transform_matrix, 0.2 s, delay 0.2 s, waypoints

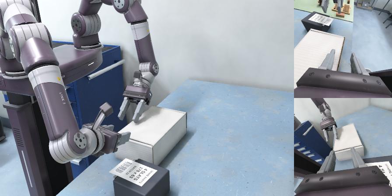R 453 -230 158, -3 93 -38, 99 -4 -17, 48. L 385 -53 113, -1 -82 -57, -100 2 0, 50. Base. Camera 852 -823 571, -41 82 -40, 90 43 -5
right matrix: 0.171 0.985 -0.025 0.453 0.378 -0.042 0.925 -0.230 0.910 -0.167 -0.379 0.158; gripper: 0.048
left matrix: -0.010 -1.000 -0.014 0.385 -0.574 0.018 -0.819 -0.053 0.819 0.000 -0.574 0.113; gripper: 0.050
base: 0.000 0.000 0.000

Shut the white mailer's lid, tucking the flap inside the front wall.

right matrix: 0.592 0.684 0.426 0.434 -0.003 -0.527 0.850 -0.284 0.806 -0.505 -0.310 0.138; gripper: 0.030
left matrix: -0.011 -1.000 -0.019 0.377 -0.579 0.022 -0.815 -0.053 0.815 0.002 -0.579 0.105
